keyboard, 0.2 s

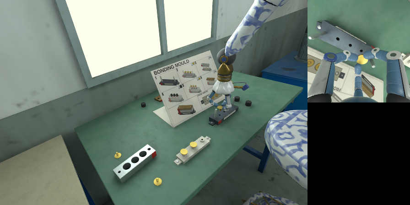R 278 487 687, 1 100 -1, -80 0 -60, 21, tips 0 -10 133, 20 9 133, -21 10 133. Base. Camera 1375, -6 52 85, 99 12 0

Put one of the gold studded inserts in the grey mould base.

> a1 f11 x15
